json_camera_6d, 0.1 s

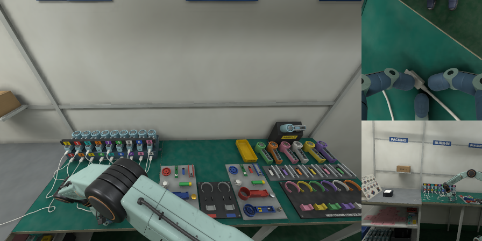R -276 420 652, 52 66 55, -85 46 25, 19, tips 0 -18 133, 16 8 132, -15 9 132. Base. Camera 731, 0 -81 -59
{"arm": {"position": [-0.276, 0.420, 0.652], "rotation": [0.083, 0.595, -0.799, -0.853, 0.457, 0.252], "gripper": 0.019, "thumb": [0.000, -0.018, 0.133], "index": [0.016, 0.008, 0.132], "middle": [-0.015, 0.009, 0.132]}, "base": [0.000, 0.000, 0.000]}

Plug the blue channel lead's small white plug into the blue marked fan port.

{"arm": {"position": [-0.276, 0.422, 0.654], "rotation": [0.084, 0.596, -0.799, -0.852, 0.458, 0.252], "gripper": 0.021, "thumb": [0.000, -0.018, 0.132], "index": [0.016, 0.010, 0.133], "middle": [-0.016, 0.009, 0.133]}, "base": [0.000, 0.000, 0.000]}
